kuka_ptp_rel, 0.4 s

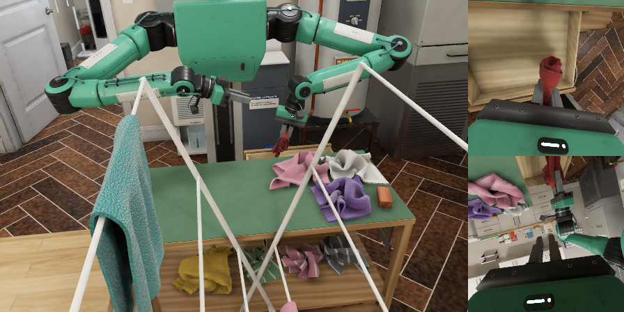R joints 69 42 -80 129 98 -32 161, 391 52 1056, -12 91 -39, -99 -10 8, 13. L joints 58 67 -97 144 -125 66 68, 291 205 838, 0 -24 -97, -23 -94 24, 11. Torso joints 651. Base. Camera 1498 -81 1531, -85 7 -53, 10 99 -4

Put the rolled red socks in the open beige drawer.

R: PTP_REL {A1 -0.05, A2 0.01, A3 -0.01, A4 -0.04, A5 0.04, A6 0.01, A7 -0.10}
L: PTP_REL {A1 -5.63, A2 -5.29, A3 -2.22, A4 -1.15, A5 -9.16, A6 6.99, A7 16.43}
L: GRIP(6.0)
